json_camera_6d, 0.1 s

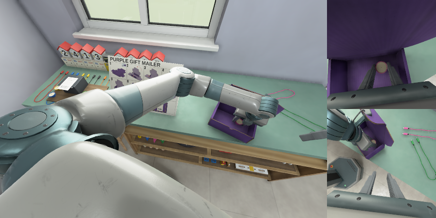R 563 105 475, -7 40 91, 97 -17 15, 40. L 435 73 716, 18 30 93, 85 43 -31, 41. Base. Head 31 54. Camera 1451, 0 -58 -81
{"right": {"position": [0.563, 0.105, 0.475], "rotation": [-0.213, -0.901, 0.378, 0.974, -0.166, 0.153], "gripper": 0.040}, "left": {"position": [0.435, 0.073, 0.716], "rotation": [0.495, -0.850, 0.180, 0.850, 0.430, -0.306], "gripper": 0.041}, "base": [0.000, 0.000, 0.000], "head": [0.549, 0.950]}

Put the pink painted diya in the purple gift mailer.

{"right": {"position": [0.563, 0.105, 0.475], "rotation": [-0.213, -0.901, 0.378, 0.974, -0.167, 0.152], "gripper": 0.040}, "left": {"position": [0.436, 0.074, 0.716], "rotation": [0.495, -0.850, 0.180, 0.849, 0.430, -0.307], "gripper": 0.056}, "base": [0.000, 0.000, 0.000], "head": [0.549, 0.950]}
